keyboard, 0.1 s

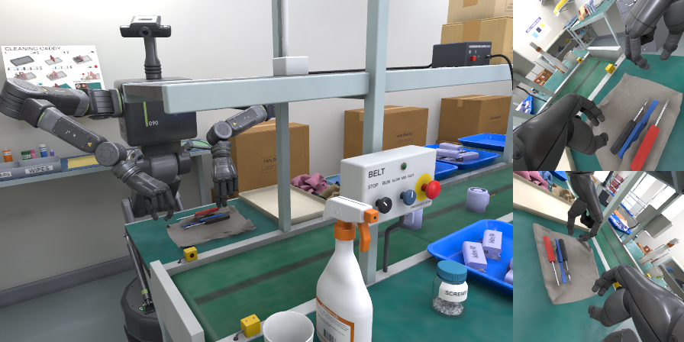R -295 387 952, 9 100 -2, 97 -9 -23, 24, tips 15 27 125, 24 66 126, 6 66 125, -10 41 66, -22 39 59. L -129 386 1042, 1 100 0, -15 0 99, 19, tips 15 -30 124, 24 -64 125, 6 -64 125, -10 -40 66, -22 -40 59. Base. Camera 461, -1 27 96, 100 5 0

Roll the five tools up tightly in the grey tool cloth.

L> d4 r1 s1 e2
